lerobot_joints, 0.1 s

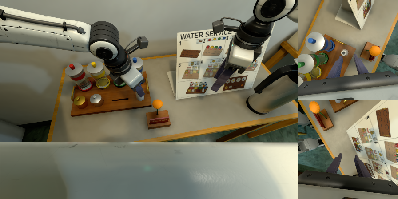R joints 103 55 -104 110 96 -84 -11, 432 -255 178, -1 0 -100, 91 -42 -1, 52. L joints 99 30 -109 114 82 -62 38, 428 50 130, 17 -19 -97, -74 -67 0, 45. Torso joints 385. Base. Head 0 60. Camera 136 0 557, 50 0 -87, 0 -100 0
{"right_j1.pos": 102.7, "right_j2.pos": 54.6, "right_j3.pos": -104.5, "right_j4.pos": 109.5, "right_j5.pos": 95.9, "right_j6.pos": -84.3, "right_j7.pos": -11.4, "right_grip.pos": 41, "left_j1.pos": 98.9, "left_j2.pos": 30.0, "left_j3.pos": -109.3, "left_j4.pos": 113.7, "left_j5.pos": 82.1, "left_j6.pos": -61.5, "left_j7.pos": 37.6, "left_grip.pos": 35, "t1.pos": 385.3, "forward.pos": 0.0, "left.pos": 0.0, "turn_left.pos": 0.0, "pan.pos": 0.1, "tilt.pos": 60.1}

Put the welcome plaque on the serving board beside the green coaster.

{"right_j1.pos": 102.7, "right_j2.pos": 54.6, "right_j3.pos": -104.5, "right_j4.pos": 109.6, "right_j5.pos": 95.8, "right_j6.pos": -84.3, "right_j7.pos": -11.4, "right_grip.pos": 41, "left_j1.pos": 97.9, "left_j2.pos": 30.2, "left_j3.pos": -109.1, "left_j4.pos": 117.4, "left_j5.pos": 80.9, "left_j6.pos": -60.0, "left_j7.pos": 33.3, "left_grip.pos": 30, "t1.pos": 385.3, "forward.pos": 0.0, "left.pos": 0.0, "turn_left.pos": 0.0, "pan.pos": 0.1, "tilt.pos": 60.1}
